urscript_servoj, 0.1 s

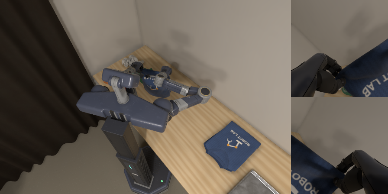R joints 40 85 -80 125 31 -89 77, 496 -101 411, 42 1 -91, 91 3 42, 6, tips 14 34 124, 22 55 126, 4 56 125, -13 49 122, -27 50 109. L joints -69 52 56 126 -36 -81 -26, 495 104 410, 42 -2 -91, -91 3 -42, 4, tips 18 -39 124, 21 -60 125, 4 -55 126, -13 -52 121, -27 -53 109. Torso joints 723. Base. Camera -482 -443 1516, 52 30 -80, 34 -93 -13
servoj([0.6922, 1.4865, -1.3880, 2.1794, 0.5368, -1.5602, 1.3388]) # right
rq_move(238) # right
set_thumb([0.014, 0.034, 0.124]) # right
set_index([0.022, 0.055, 0.126]) # right
set_middle([0.004, 0.056, 0.125]) # right
set_ring([-0.013, 0.049, 0.122]) # right
set_little([-0.027, 0.050, 0.109]) # right
servoj([-1.1979, 0.9160, 0.9773, 2.1925, -0.6326, -1.4215, -0.4534]) # left
rq_move(244) # left
set_thumb([0.018, -0.039, 0.124]) # left
set_index([0.021, -0.060, 0.125]) # left
set_middle([0.004, -0.055, 0.126]) # left
set_ring([-0.013, -0.052, 0.121]) # left
set_little([-0.027, -0.053, 0.109]) # left
set_torso([0.723])
set_base([0.000, 0.000, 0.0000])

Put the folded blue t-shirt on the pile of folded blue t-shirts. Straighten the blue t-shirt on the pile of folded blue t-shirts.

servoj([0.7048, 1.4855, -1.3845, 2.1921, 0.5383, -1.5605, 1.3385]) # right
rq_move(255) # right
set_thumb([0.016, 0.044, 0.121]) # right
set_index([0.020, 0.048, 0.124]) # right
set_middle([0.004, 0.052, 0.124]) # right
set_ring([-0.012, 0.049, 0.121]) # right
servoj([-1.2098, 0.9147, 0.9708, 2.1976, -0.6451, -1.4216, -0.4464]) # left
rq_move(255) # left
set_thumb([0.016, -0.050, 0.120]) # left
set_index([0.021, -0.055, 0.123]) # left
set_middle([0.004, -0.050, 0.123]) # left
set_little([-0.027, -0.054, 0.109]) # left
set_base([-0.008, -0.012, -0.0173])
